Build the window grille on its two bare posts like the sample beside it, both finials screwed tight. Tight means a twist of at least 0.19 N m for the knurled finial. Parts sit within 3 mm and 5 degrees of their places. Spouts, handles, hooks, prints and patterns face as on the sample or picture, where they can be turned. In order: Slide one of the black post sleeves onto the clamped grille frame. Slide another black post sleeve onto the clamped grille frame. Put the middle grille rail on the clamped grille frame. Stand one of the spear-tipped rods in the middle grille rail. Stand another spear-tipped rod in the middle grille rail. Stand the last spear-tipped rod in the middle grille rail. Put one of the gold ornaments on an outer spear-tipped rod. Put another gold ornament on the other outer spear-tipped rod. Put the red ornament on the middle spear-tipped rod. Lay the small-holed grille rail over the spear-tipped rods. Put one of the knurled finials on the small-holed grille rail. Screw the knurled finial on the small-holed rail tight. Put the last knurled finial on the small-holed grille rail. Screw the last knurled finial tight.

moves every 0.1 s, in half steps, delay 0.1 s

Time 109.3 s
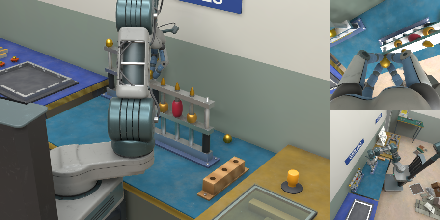C526 R485660646500600500468500405020t500481657i520500657m500520657r481500656e480590574

R500502500501546502500t500520489m500468479r529500482
R500502500500588500500
R500502500500608500500
R500502500500612500500
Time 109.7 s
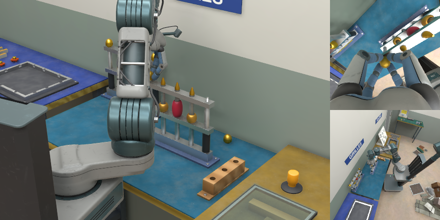C526 R485661646500600500439500420020t500480657i520500657m500520657r481500656e480590574

R500502500500614500500
R500502500500614500500
R500502500500612500500e501504502
R500502500500612500500
